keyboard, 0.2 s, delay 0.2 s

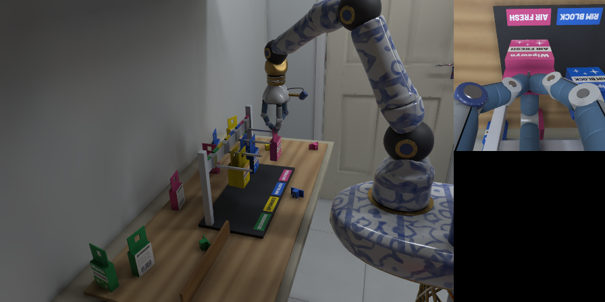R 135 462 1163, -1 100 1, -79 -1 -61, 1, tips 0 -7 146, 6 4 146, -9 6 146. Base. Camera 673, -3 42 91, 100 7 0

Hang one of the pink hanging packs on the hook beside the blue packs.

> a16 f2 w6 x1 index 1 1 1 middle -1 1 1
